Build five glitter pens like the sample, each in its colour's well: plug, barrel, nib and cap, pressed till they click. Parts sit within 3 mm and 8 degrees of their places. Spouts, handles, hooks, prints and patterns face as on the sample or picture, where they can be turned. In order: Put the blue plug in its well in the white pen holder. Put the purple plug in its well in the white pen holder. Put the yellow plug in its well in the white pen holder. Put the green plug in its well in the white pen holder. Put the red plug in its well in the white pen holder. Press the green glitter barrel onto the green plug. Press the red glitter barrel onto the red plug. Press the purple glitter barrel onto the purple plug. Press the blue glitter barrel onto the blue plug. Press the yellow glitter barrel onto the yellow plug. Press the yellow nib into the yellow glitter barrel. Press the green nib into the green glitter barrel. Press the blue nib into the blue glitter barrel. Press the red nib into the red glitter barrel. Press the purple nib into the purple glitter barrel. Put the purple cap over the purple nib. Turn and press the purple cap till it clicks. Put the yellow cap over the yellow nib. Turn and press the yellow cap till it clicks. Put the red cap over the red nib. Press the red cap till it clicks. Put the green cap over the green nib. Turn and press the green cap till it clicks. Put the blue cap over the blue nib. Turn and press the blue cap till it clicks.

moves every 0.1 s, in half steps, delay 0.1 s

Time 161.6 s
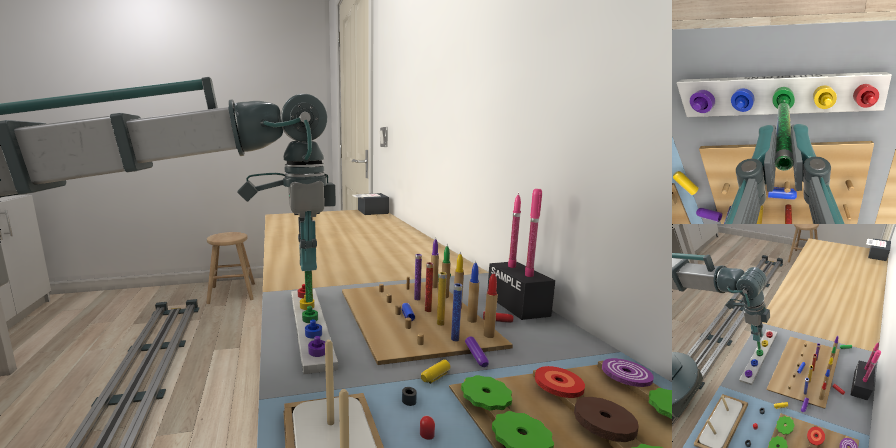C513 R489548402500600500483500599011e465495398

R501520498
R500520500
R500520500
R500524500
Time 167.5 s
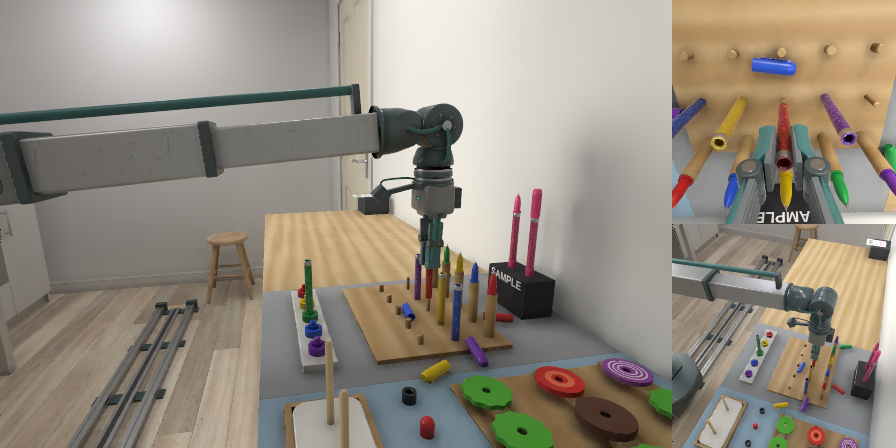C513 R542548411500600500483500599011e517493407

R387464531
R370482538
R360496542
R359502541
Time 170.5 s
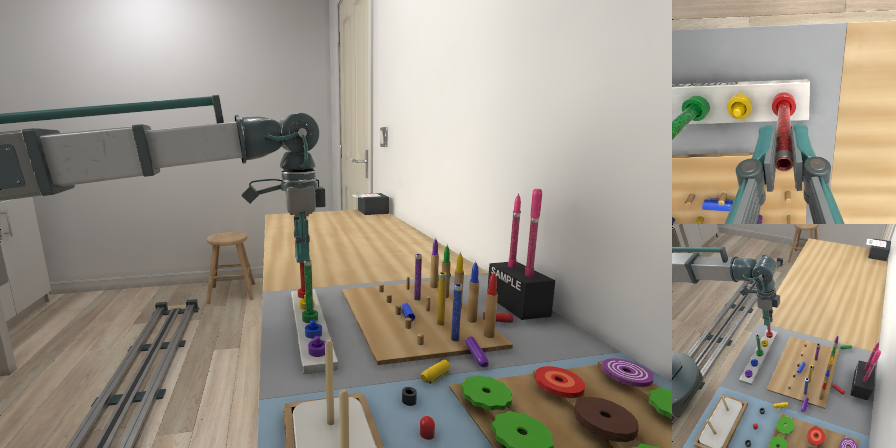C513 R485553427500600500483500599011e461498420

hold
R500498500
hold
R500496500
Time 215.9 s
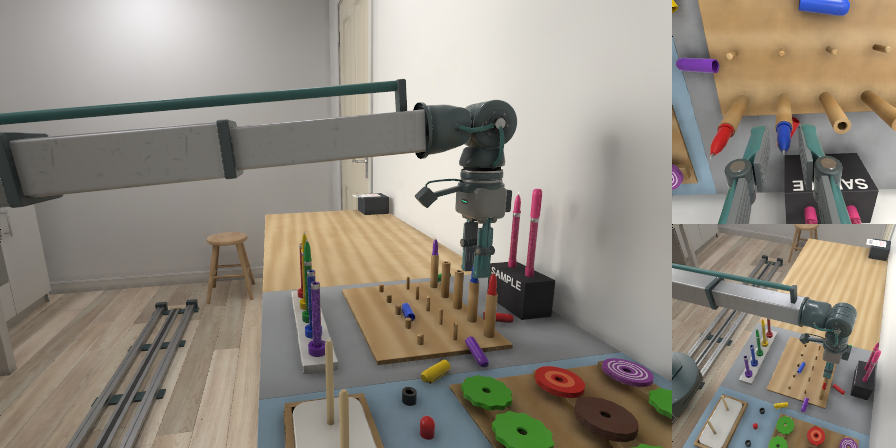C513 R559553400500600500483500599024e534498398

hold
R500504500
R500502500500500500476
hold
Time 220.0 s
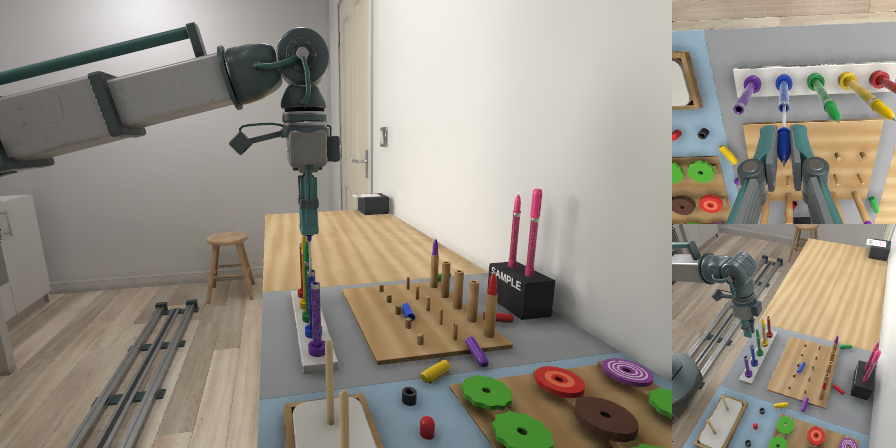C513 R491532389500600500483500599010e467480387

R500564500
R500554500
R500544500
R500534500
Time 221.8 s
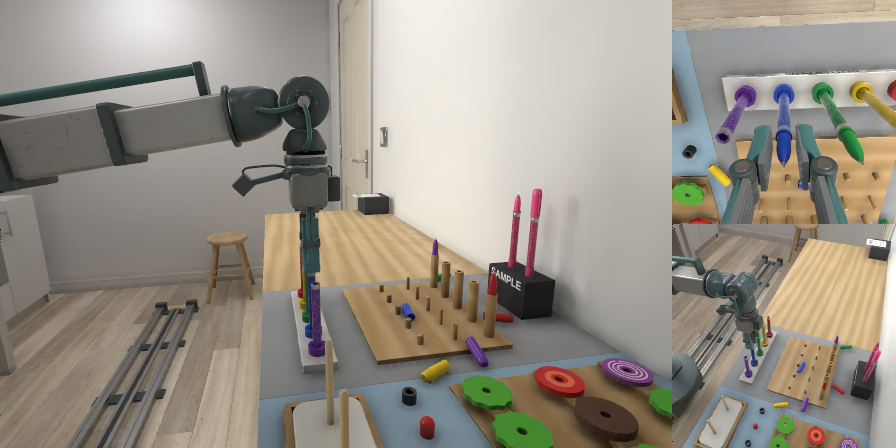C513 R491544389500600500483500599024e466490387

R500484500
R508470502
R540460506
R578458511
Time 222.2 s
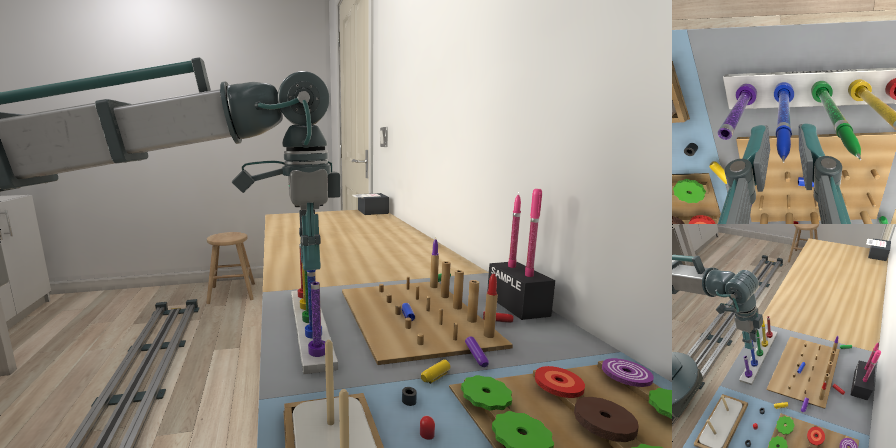C513 R491541389500600500483500599024e468487387

R615466516
R634476517
R643488518
R647496515
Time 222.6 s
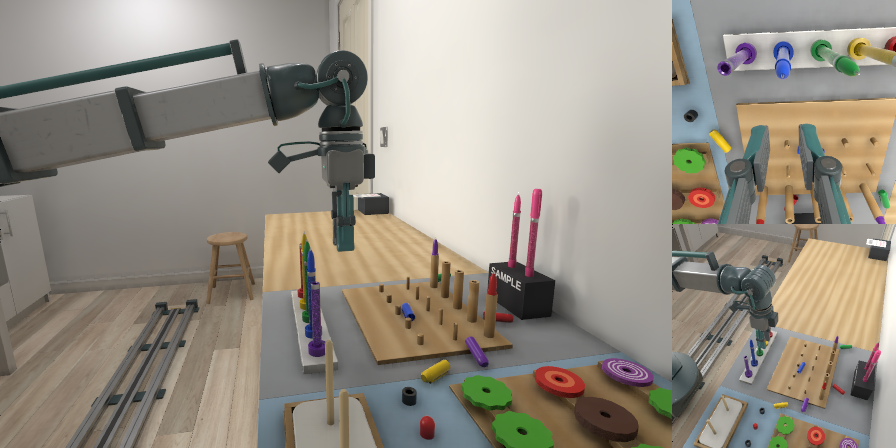C513 R510535391500600500483500599024e488482390

R646502512
R646506508
R645514502
R644520495
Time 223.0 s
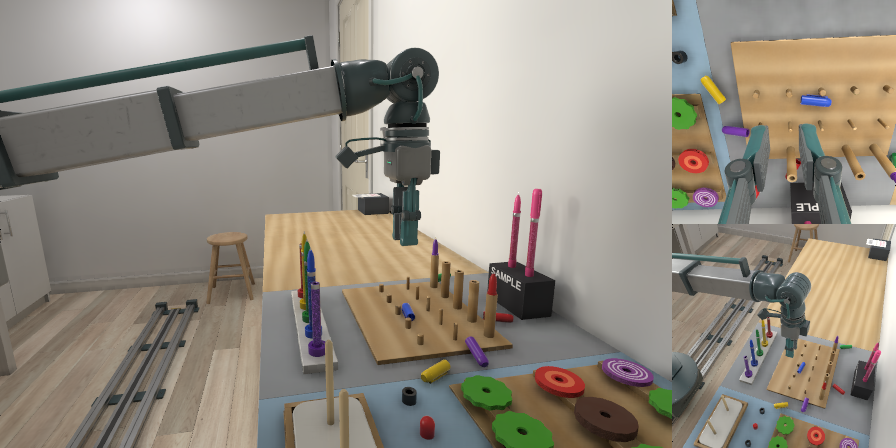C513 R534535393500600500483500599024e512482392

R635530483
R622534474500500500500
R590536470
R558532470
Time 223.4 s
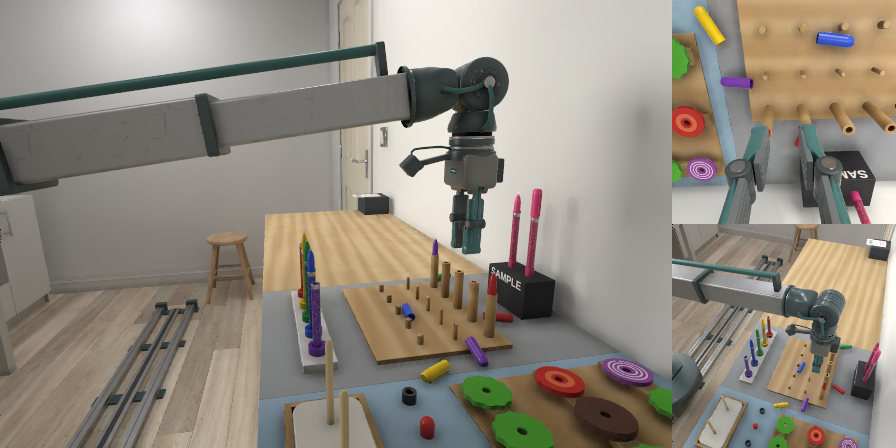C513 R556540391500600500483500599024e533487389

R527520481
R510508490
hold
hold
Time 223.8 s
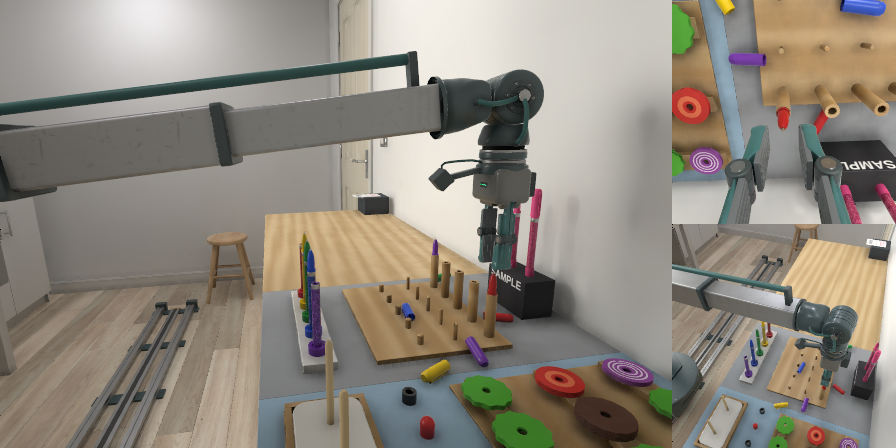C513 R562543388500600500483500599024e537489387

hold
R500518500
R498536499
R498552499
R500556500
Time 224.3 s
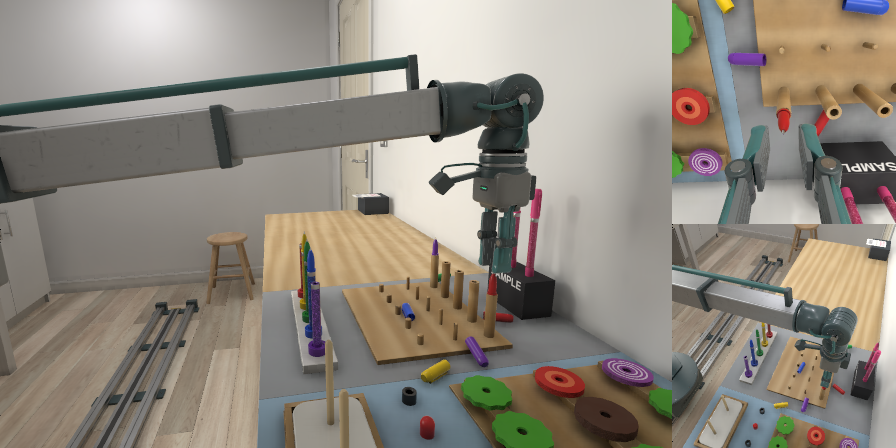C513 R561547388500600500483500599024e536493387

R500544500
R500528500
R500514500
hold
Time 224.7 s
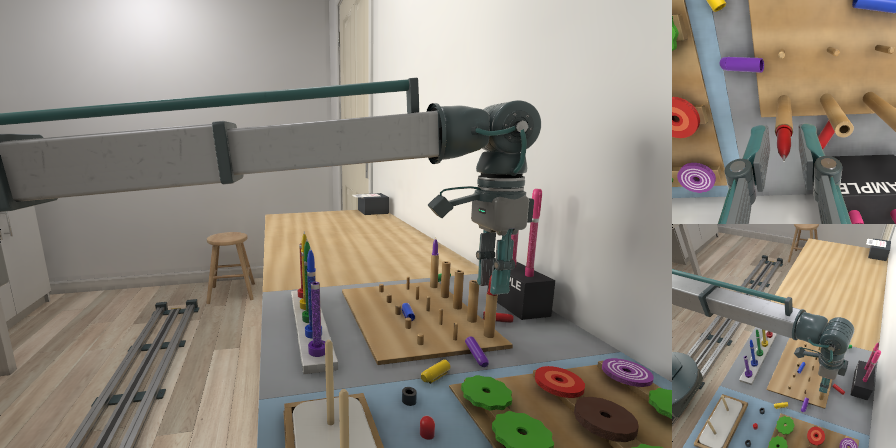C513 R561554388500600500483500599024e536498386

hold
R500502500500500500476
hold
hold
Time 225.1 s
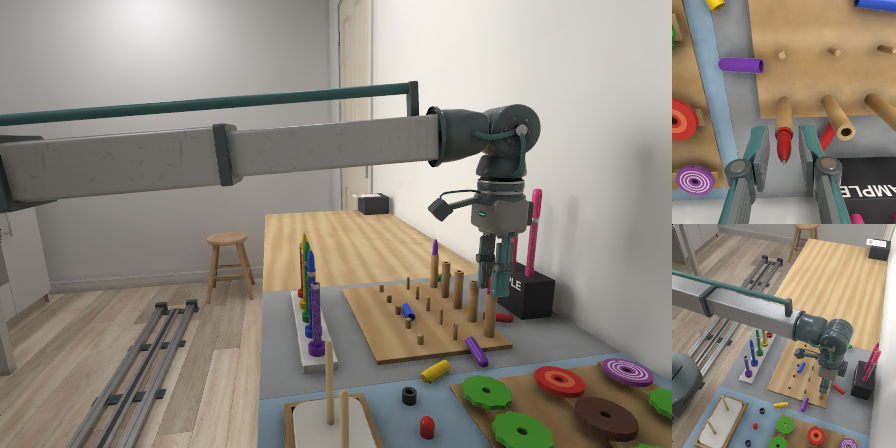C513 R561554388500600500483500599024e536499386

hold
hold
hold
R500498500
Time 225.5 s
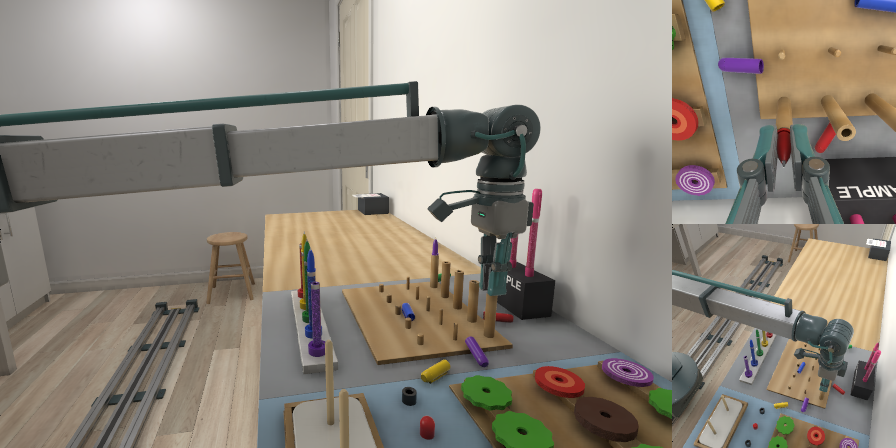C513 R561554387500600500483500599010e536499386

R500488500
R500472500
R500444500
R500418500
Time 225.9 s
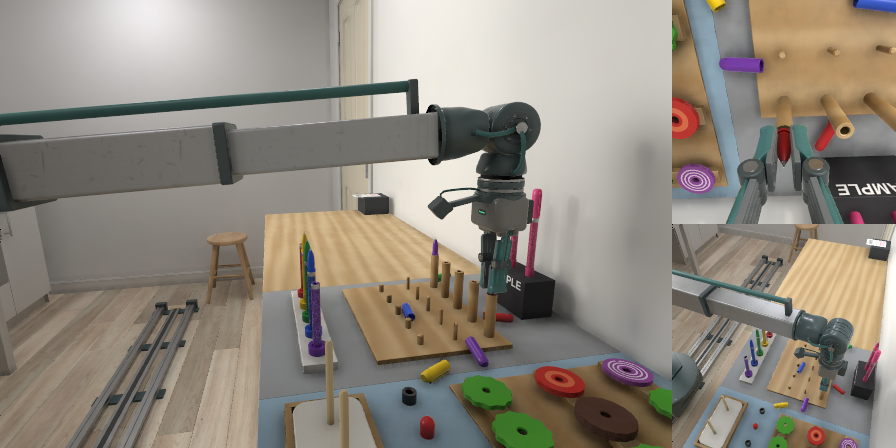C513 R561552387500600500483500599010e536496386

R500398500
R494392503
R465406517
R430424536
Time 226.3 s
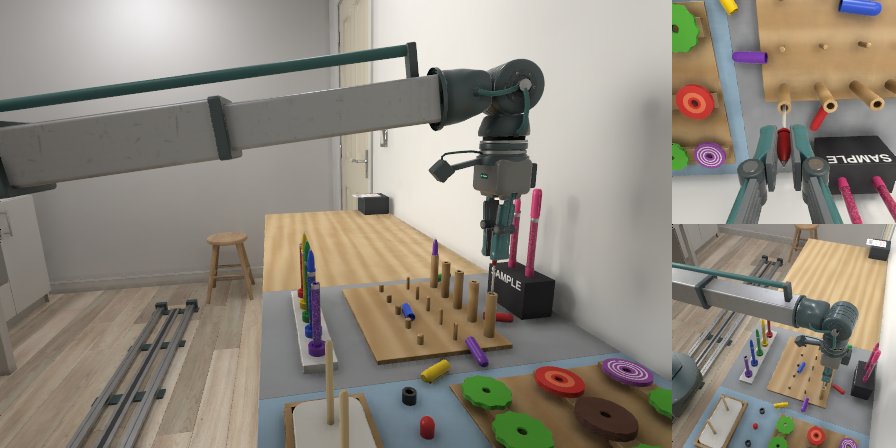C513 R561536388500600500483500599010e535480387

R397448555
R380464564
R373476565
R371482568
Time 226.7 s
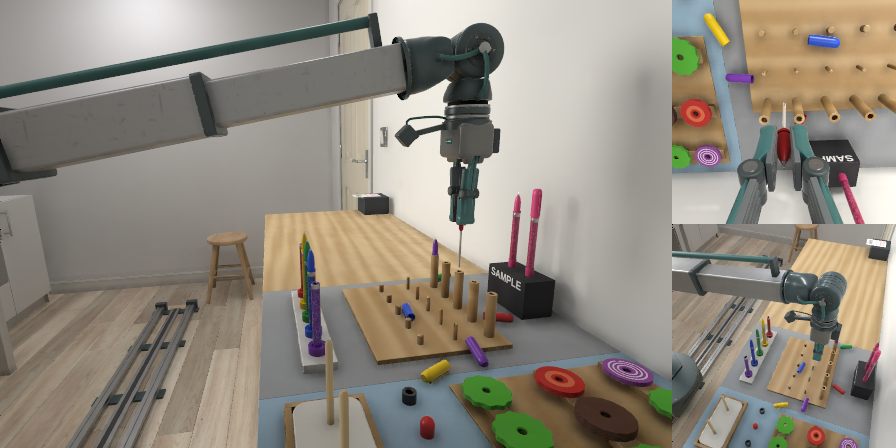C513 R545527396500600500483500599010e517474396

R369488567
R371490568
R371492568
R371492568
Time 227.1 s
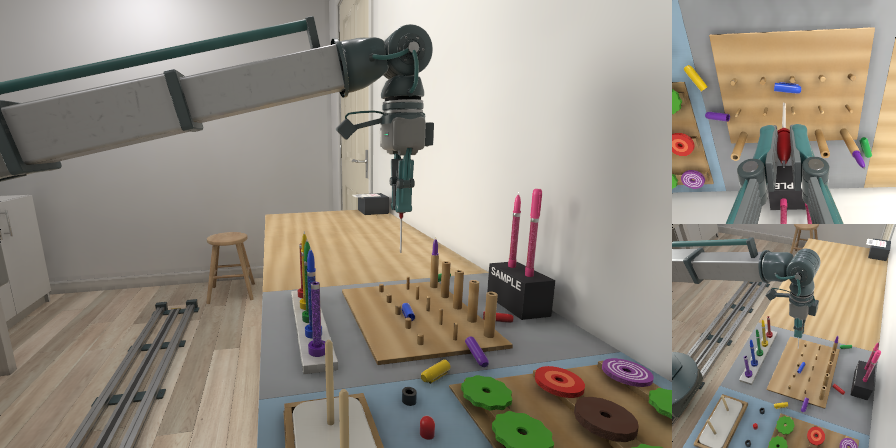C513 R523524408500600500483500599010e496473405

R369494567
R369496567
R373498565
R381500562
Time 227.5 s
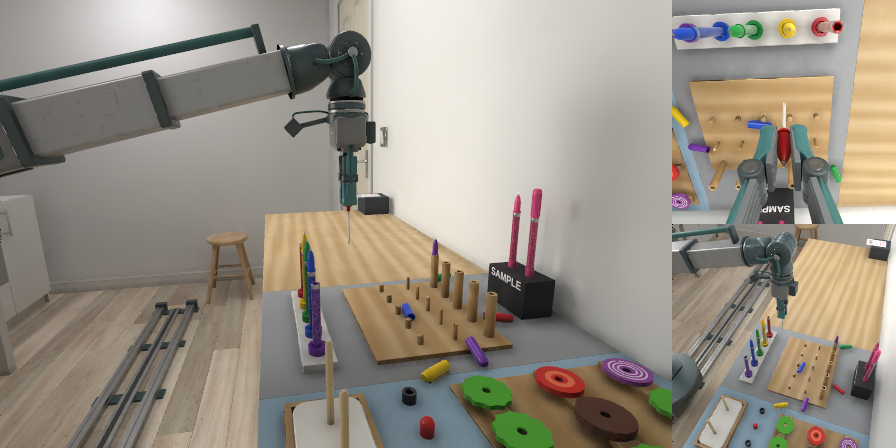C513 R501523419500600500483500599010e475472415

R406502551
R432504536
R463502521
R484502509
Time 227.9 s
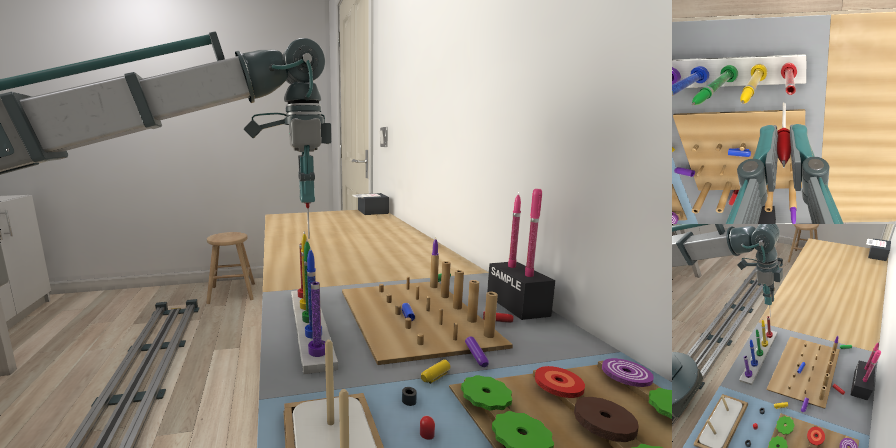C513 R486524427500600500483500599010e462473420

hold
hold
hold
R500508500
R500516500
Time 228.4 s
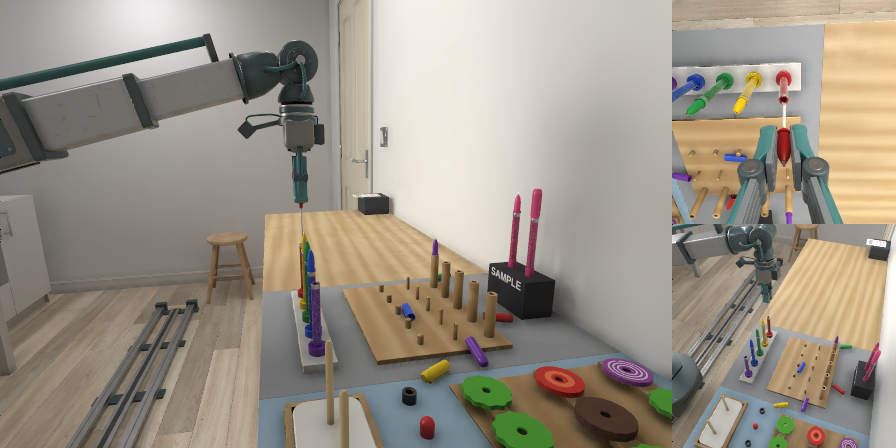C513 R485524428500600500483500599010e462473421

R500528500
R500538500
R500550500
R500558500
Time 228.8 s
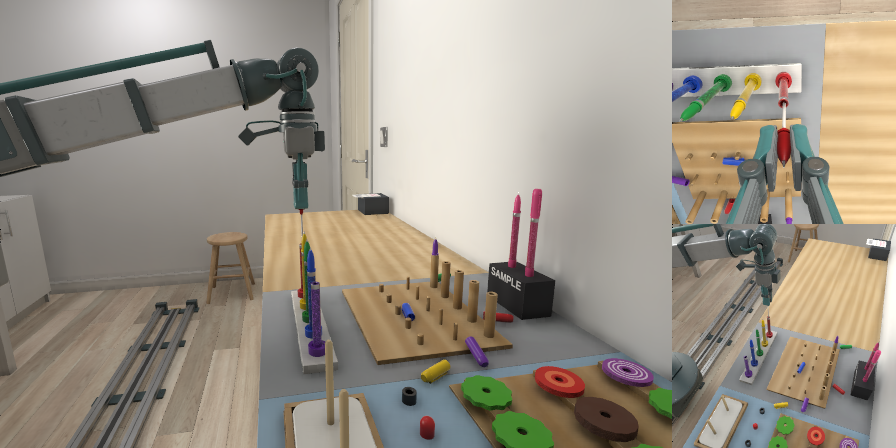C513 R485529428500600500483500599010e462478421

R500564500
R500564500
R500554500
R500542500
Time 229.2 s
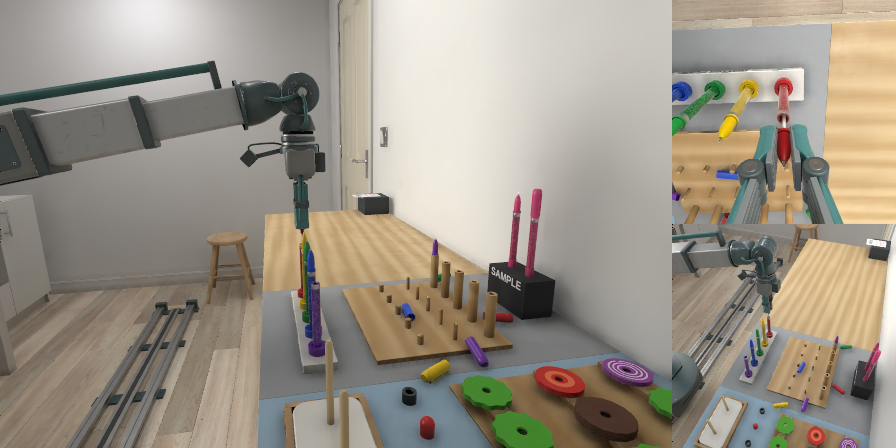C513 R485539428500600500483500599010e461487420

R500532500
R500530500
R500528500
R500530500
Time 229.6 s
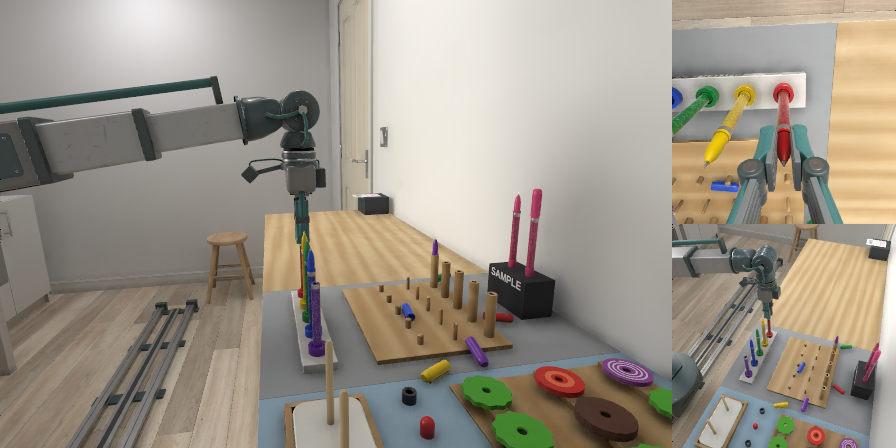C513 R485544427500600500483500599010e461491420

R502532501
hold
hold
R502514501
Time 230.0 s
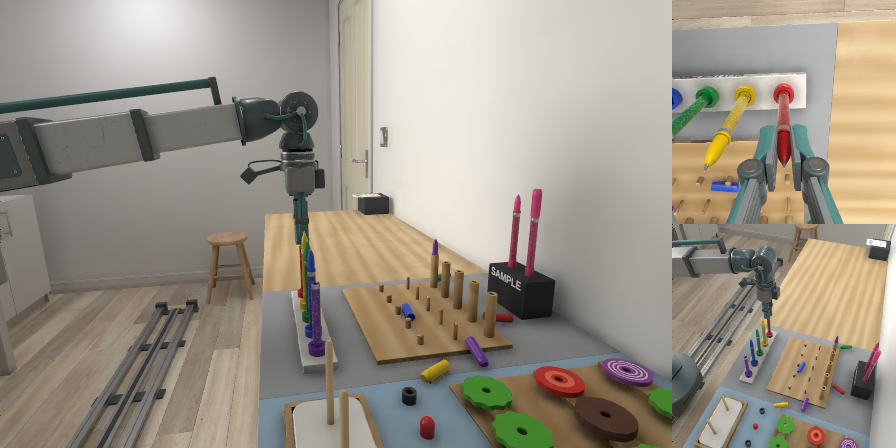C513 R485544427501600500483500599010e461491420

R502500501
R502498501
R500498500500500500514
hold
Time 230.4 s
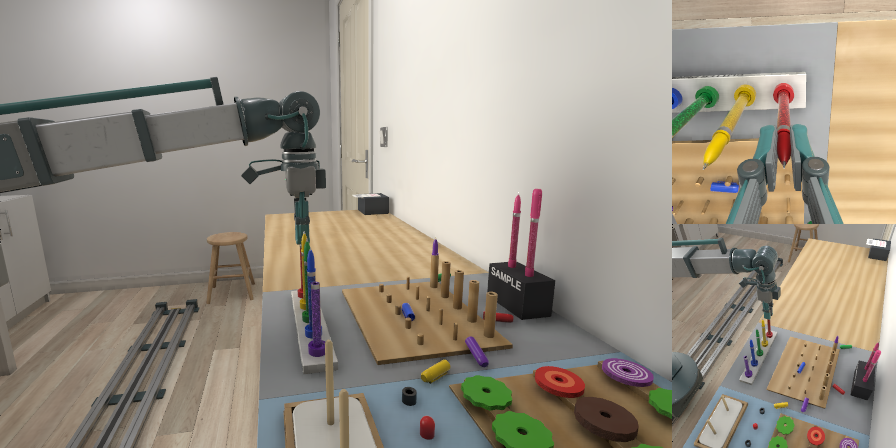C513 R485544428500600500483500599010e461491420

hold
hold
R500498500
R504488500
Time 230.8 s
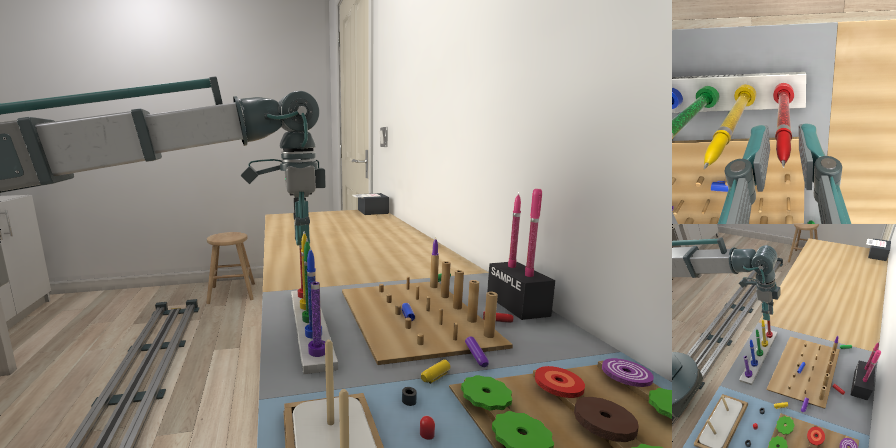C513 R485544427500600500483500599024e461490420

R512476502
R537464507
R567458512
R602462518
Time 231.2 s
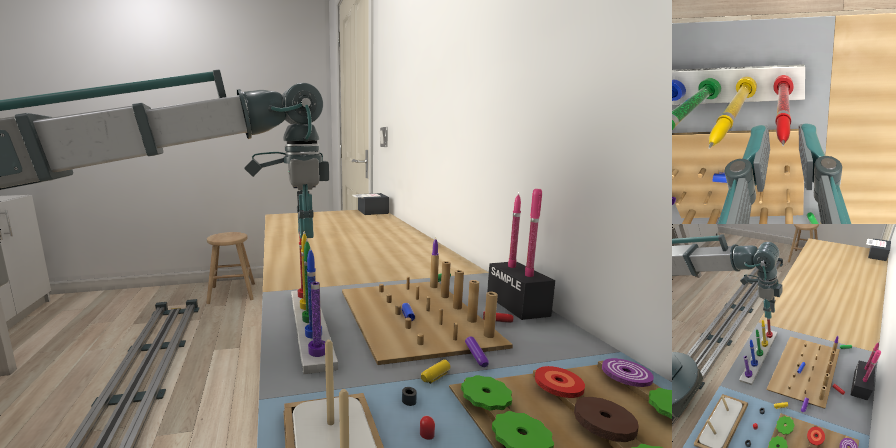C513 R489539428500600500483500599024e466486421

R628470521
R640482523
R645494523
R645504523
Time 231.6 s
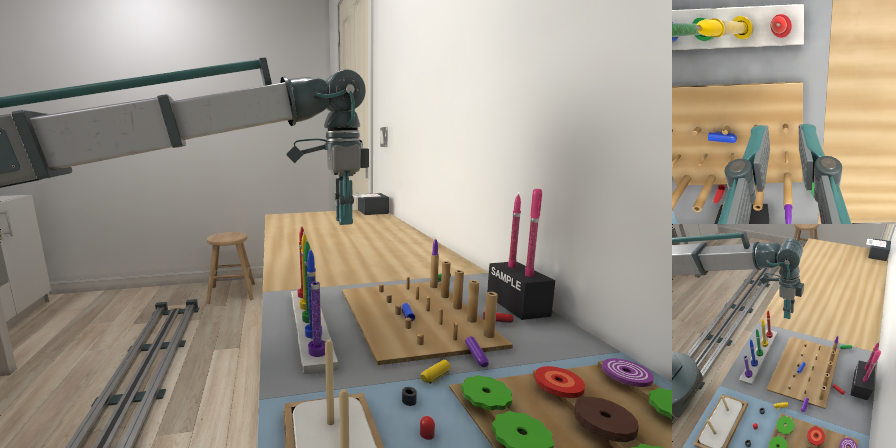C513 R511535432500600500483500599024e488482425

R644512525
R642520524
R640528523
R630534522
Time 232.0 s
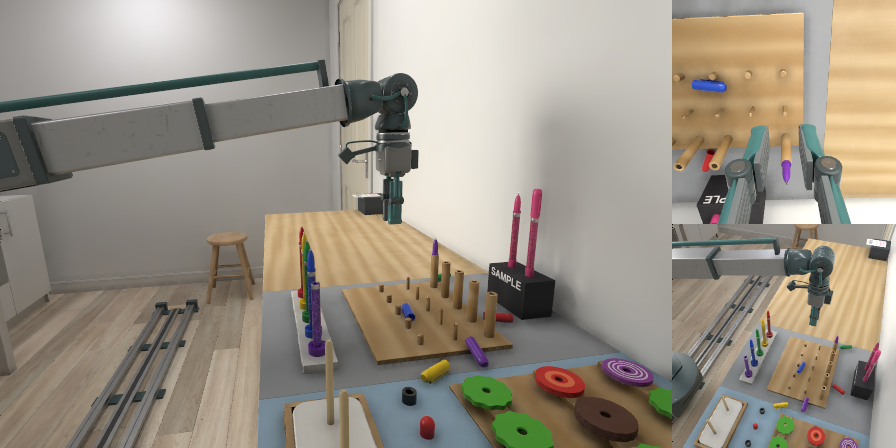C513 R535538436500600500483500599024e511484430

R613534519
R585530515
R556524510
R529514505
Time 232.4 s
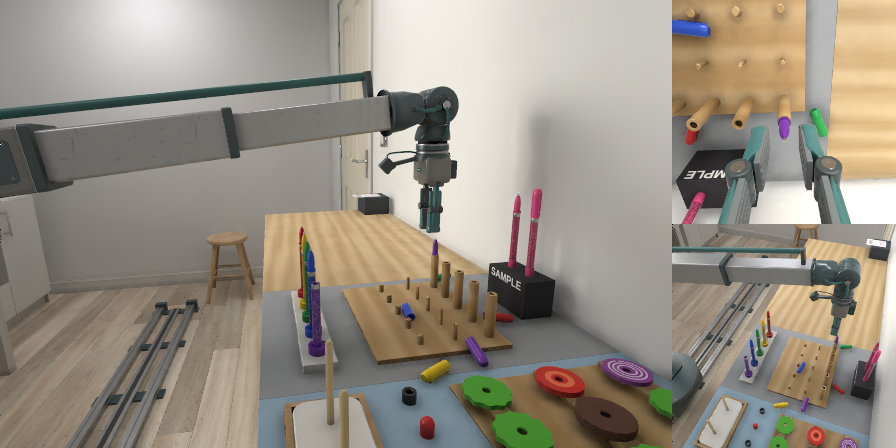C513 R551543439500600500483500599024e527488432

hold
hold
hold
R500518500
R500536500
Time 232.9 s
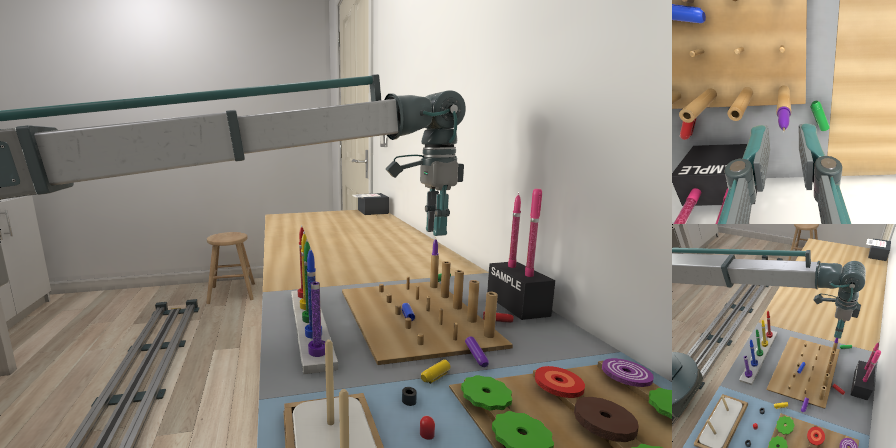C513 R553544439500600500483500599024e529490433

R500552500
R500554500
R500544500
R500528500
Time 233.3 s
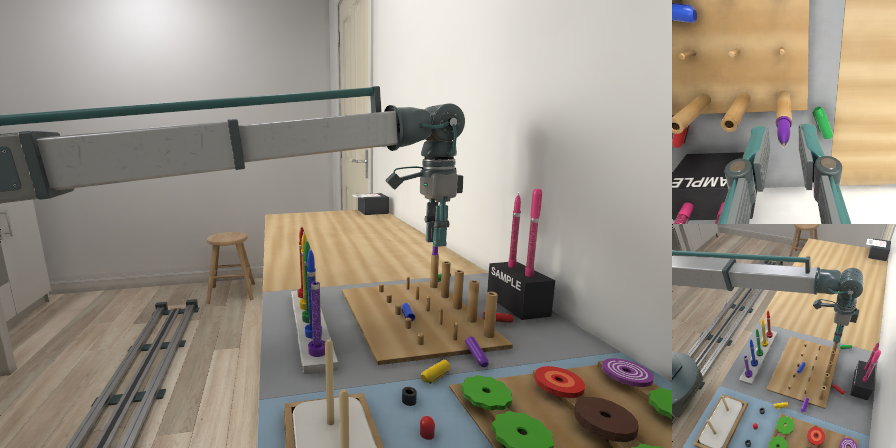C513 R553551439500600500483500599024e529497433

R500514500
hold
R500504500
R500502500500500500476
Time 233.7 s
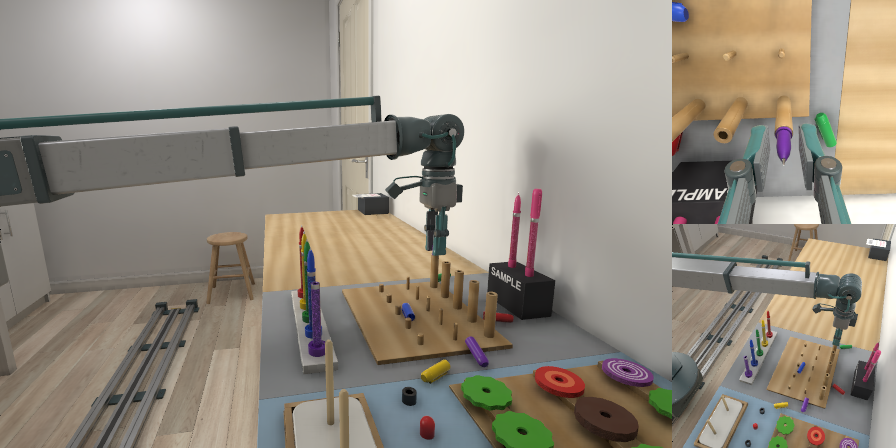C513 R553554439500600500483500599024e529499433

hold
hold
hold
hold
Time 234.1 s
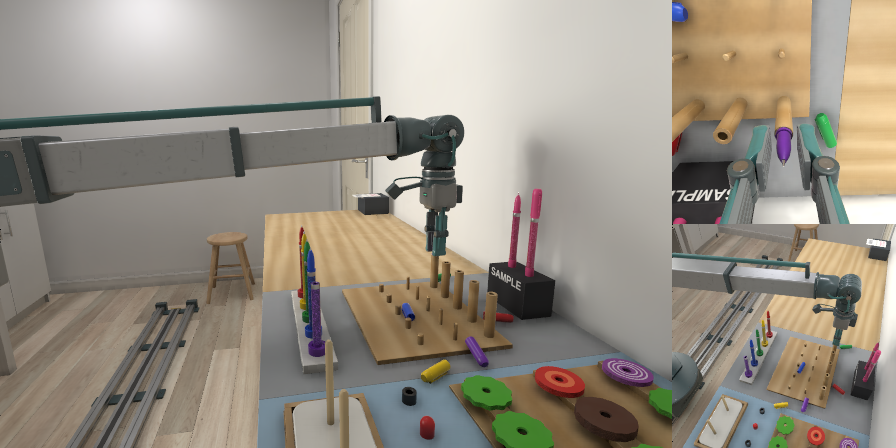C513 R553554439500600500483500599011e529499433

hold
hold
hold
R500494500
R500482500
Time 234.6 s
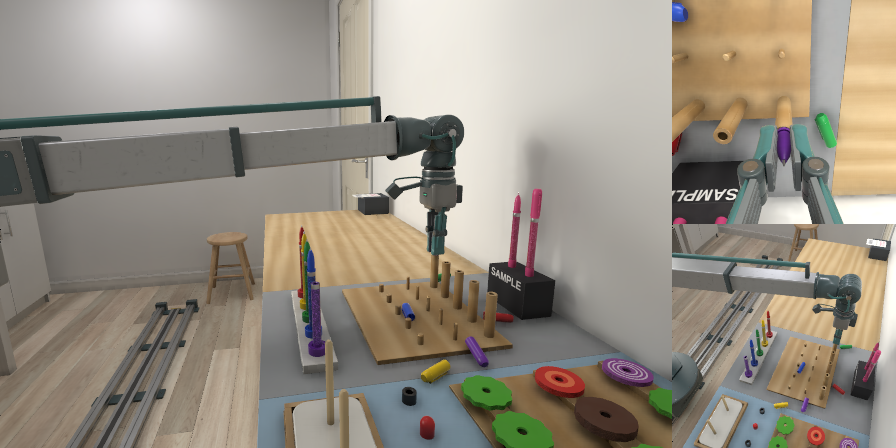C513 R553554439500600500483500599010e529499433

R500458500
R500432500
R500408500
R500394500
